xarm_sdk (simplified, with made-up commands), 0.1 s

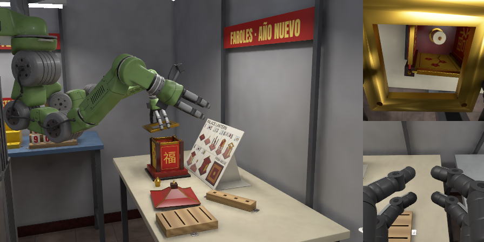R 547 -447 435, 87 0 -50, 0 -100 0, 18, tips 18 -17 147, 18 17 146, -18 17 146, -18 -17 147. L 638 312 255, 16 1 -99, 4 -100 0, 126, tips 18 83 141, 18 -84 140, -18 -84 140, -18 83 141. Base. Camera 136 -1402 576, 34 93 -17, 94 -34 -2
right.set_servo_cartesian([547.2, -447.1, 435.4, 180.0, -60.0, 0.1])
right.set_gripper_position(118)
right.move_thumb(18.4, -16.7, 146.6)
right.move_index(18.4, 16.8, 146.3)
right.move_middle(-18.4, 17.4, 146.4)
right.move_ring(-18.4, -17.0, 146.6)
left.set_servo_cartesian([638.2, 312.1, 254.9, 179.9, -9.1, 2.2])
left.set_gripper_position(850)
left.move_thumb(18.4, 82.9, 141.1)
left.move_index(18.4, -83.7, 140.5)
left.move_middle(-18.4, -83.7, 140.4)
left.move_ring(-18.4, 83.0, 140.8)
base.move(0.0, 0.0, 0.0)

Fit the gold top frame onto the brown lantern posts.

right.set_servo_cartesian([547.1, -447.3, 435.3, 179.9, -60.0, 0.1])
right.set_gripper_position(119)
right.move_thumb(18.4, -16.8, 146.6)
right.move_index(18.4, 16.9, 146.3)
right.move_middle(-18.4, 16.9, 146.3)
right.move_ring(-18.4, -16.7, 146.5)
left.set_servo_cartesian([651.7, 282.8, 239.8, 179.7, -2.3, -0.7])
left.move_thumb(18.4, 48.7, 150.1)
left.move_index(18.4, -24.8, 149.4)
left.move_middle(-18.4, -24.9, 149.3)
left.move_ring(-18.4, 25.8, 149.1)
base.move(0.0, 0.1, 0.0)
